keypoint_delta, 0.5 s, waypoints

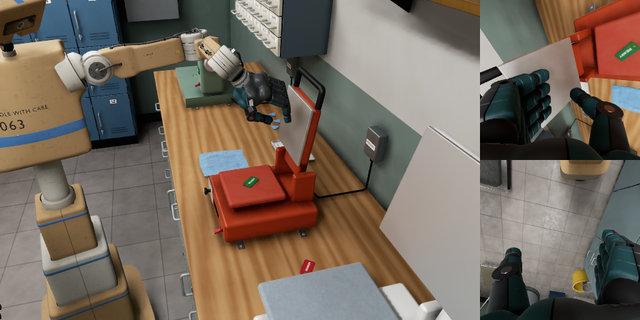R -658 788 502, 0 100 0, 90 0 44, 156, tips 0 -96 181, 43 93 184, 14 93 184, -14 93 184, -43 93 184. L 111 582 1162, 61 75 26, -79 60 10, 40, tips 0 35 180, 43 -31 184, 14 -31 184, -14 -31 184, -43 -31 184. Camera 1002, -1 55 83, 100 1 0

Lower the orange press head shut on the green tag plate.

R500500500500501500500500500 L522438507582435510537388529t500501500i500500500m500500500r500500500l500500500
